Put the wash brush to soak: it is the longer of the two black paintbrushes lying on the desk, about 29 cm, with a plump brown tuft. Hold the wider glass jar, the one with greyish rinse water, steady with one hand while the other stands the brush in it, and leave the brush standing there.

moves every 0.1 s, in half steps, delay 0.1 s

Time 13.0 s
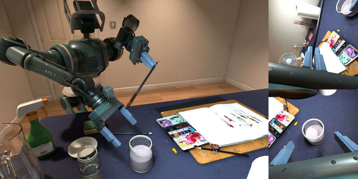C523 R491586355565570471460500409110e389522394 L518541398553547430480588544007e495503510

L499472482502520468500
L498476480500520467500
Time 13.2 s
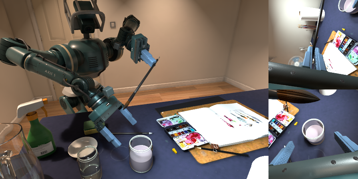C523 R491586355565570471460500409110e389522394 L518537397553542426494589546007e495503511

L498478480500520467500e511510499
L499480482502520468500e516512500
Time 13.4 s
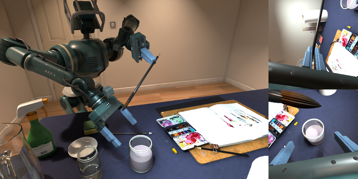C523 R491586355565570471460500409110e389522394 L518535394552536423508588546007e495503511

L501484483502520468500
L499486482503522467500
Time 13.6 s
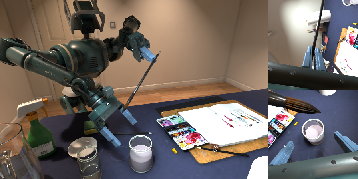C523 R491586355565570471460500409110e389522394 L517533392550531419521586546007e497505511

L496488482502522468500e508510499
L496490482502520468500e517518498
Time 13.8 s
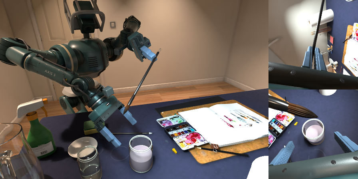C523 R491586355565570471460500409110e389522394 L517531391547526416535582545007e497505510

L498494483502520468500
L496496482500522467500
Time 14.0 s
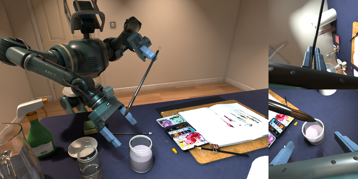C523 R491586355565570471460500409110e389522394 L517530389544522413548576543007e498507510

L496500482500522467500
L496502482502520468500
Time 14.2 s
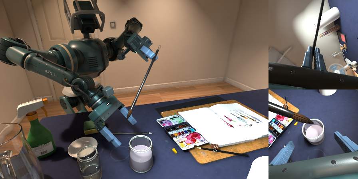C523 R491586355565570471460500409110e389522394 L517530387539518410560569540007e499508510

L496504482502520468500
L495508483502520468500
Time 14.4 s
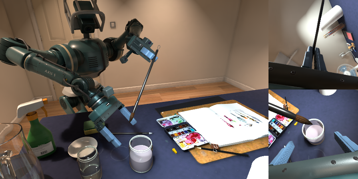C523 R491586355565570471460500409110e389522394 L517530385534514407571561535007e500509510

L495510483502520468500
L497510485502520471500
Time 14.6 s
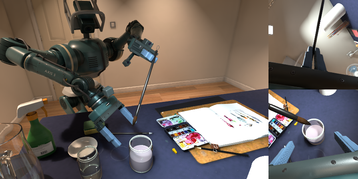C523 R491586355565570471460500409110e389522394 L516531383529512405580552530007e501512509

L497512488501518476500
L499508492499512482500
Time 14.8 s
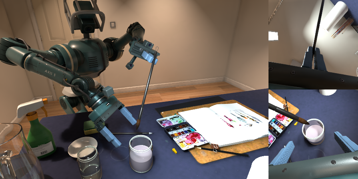C523 R491586355565570471460500409110e389522394 L516532381522510403589540524007e504516508

L498506493500508487500
hold
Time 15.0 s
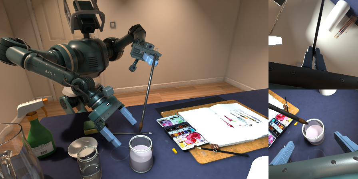C523 R491586355565570471460500408110e389522394 L515533380518508402592535520007e505518508

hold
hold
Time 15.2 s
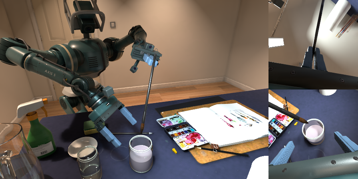C523 R491586355565570471460500408110e389522394 L515533380517508402592533519007e505518508

R505508497
R512516494 L500500500
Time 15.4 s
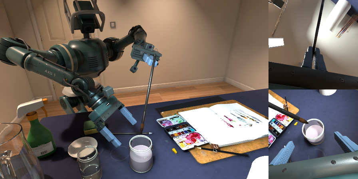C523 R491586355565570471460500409110e389522394 L515533380517508402592533519007e505518508

R523528490 L498502499
R531536486 L498504499
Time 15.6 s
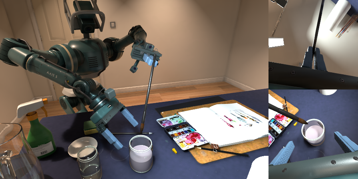C523 R493588354565570471460500408110e390523393 L515533380517508402592533519007e505518508

R534542483 L500504497
R534542483 L501504498
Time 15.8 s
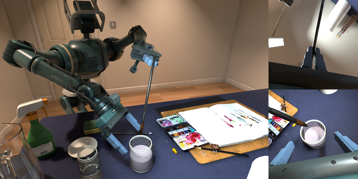C523 R496593353565571471460500408110e395524393 L515534380517508402592533519007e505518508

R530536485 L500504500
R527530488 L500504500
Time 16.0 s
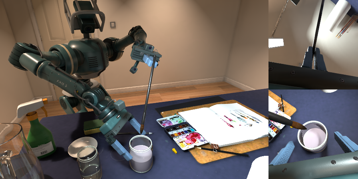C523 R500597351565571471460500408110e400527392 L515534379517508402592533519007e505519507

R520520490
R513514493 L498502499
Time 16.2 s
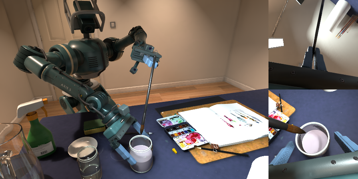C523 R503600350565571471460500408110e404529392 L515534379517508402592533519007e505519507

hold
hold
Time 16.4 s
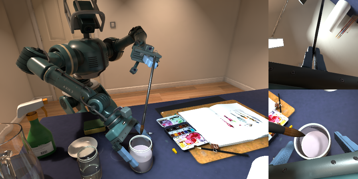C523 R504601349565570471460500408110e406531392 L515535379517508402592533519007e505519507

hold
R500500500500500500462
R500500500
